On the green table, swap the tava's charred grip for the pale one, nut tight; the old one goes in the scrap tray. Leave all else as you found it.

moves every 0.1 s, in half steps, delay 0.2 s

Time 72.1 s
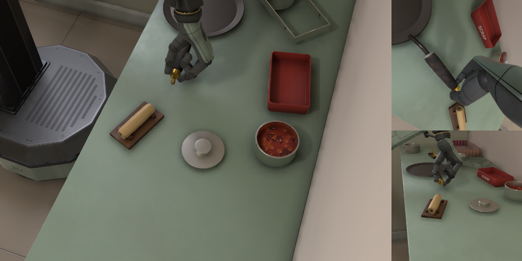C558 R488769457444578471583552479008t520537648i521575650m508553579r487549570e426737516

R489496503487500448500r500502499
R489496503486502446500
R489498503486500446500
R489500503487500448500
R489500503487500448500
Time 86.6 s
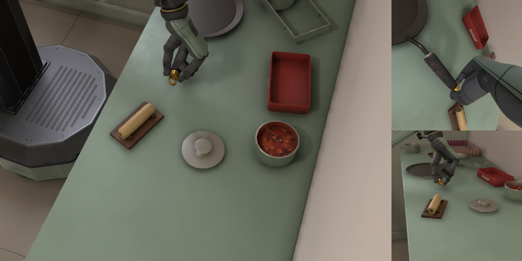C558 R487768456462586466592531476008t519538648i521575650m508553578r487550569e418744519

R489500503487500445500
R492502503486500446500
R492504503486500446500
R492504503487500450500
R492504503487500453500
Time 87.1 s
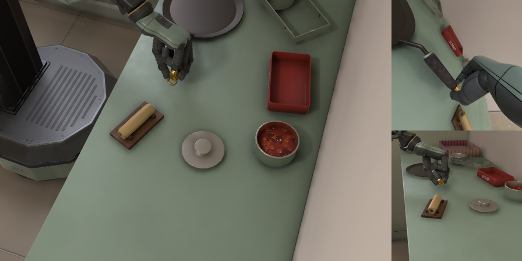C558 R486768456502590456596485475008t519538648i521575650m508554575r487551568e393758531

R493504504487500453500
R493504504489500455500
R494504503490500456500
R494504503492500466500
R496502501493500476500
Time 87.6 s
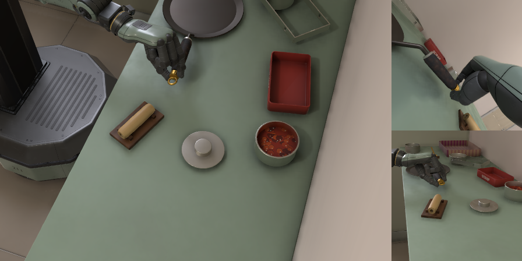C558 R486769457542572445577440480008t519538648i521575650m508554575r487551568e374763545

R497502497
R497500492
hold
hold
hold
